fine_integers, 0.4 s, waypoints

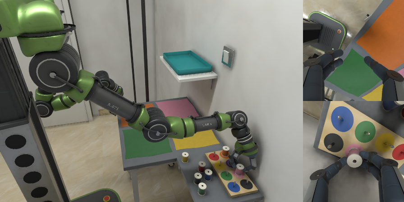R 712 -403 61, 0 1 -100, -33 94 1, 23, tips 0 -20 145, 12 21 146, -12 19 147. L 328 191 132, 0 0 -100, 94 34 0, 46, tips 0 32 146, 12 -31 147, -12 -31 147. Base. Camera 106 -830 777, 34 80 -50, 91 -41 -3
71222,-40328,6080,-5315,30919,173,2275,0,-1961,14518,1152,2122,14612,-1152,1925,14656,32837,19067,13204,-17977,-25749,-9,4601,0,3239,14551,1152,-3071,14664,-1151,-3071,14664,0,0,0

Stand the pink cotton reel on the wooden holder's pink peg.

71209,-40322,6076,-5315,30920,175,2756,0,-2275,14547,1151,2422,14645,-1152,2219,14679,32851,19063,13198,-17983,-25757,-18,4661,0,3266,14555,1151,-3129,14646,-1152,-3129,14647,7,4,1
